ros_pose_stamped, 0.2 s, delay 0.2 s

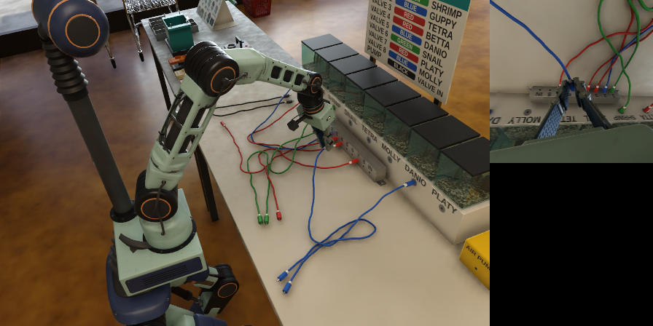R 584 150 120, 31 13 -94, -39 92 0, 13. Base. Camera 75 -794 929, 18 75 -63, 94 -32 -10
pose: {position: {x: 0.5838, y: 0.1496, z: 0.1199}, orientation: {x: -0.197, y: 0.966, z: 0.034, w: 0.165}}
gripper: {position: 0.0135}
base: {forward: 0.0000, left: 0.0000, turn_left: 0.000}

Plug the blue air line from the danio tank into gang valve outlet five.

pose: {position: {x: 0.6300, y: 0.2059, z: 0.0603}, orientation: {x: -0.016, y: 0.985, z: 0.002, w: 0.174}}
gripper: {position: 0.0000}
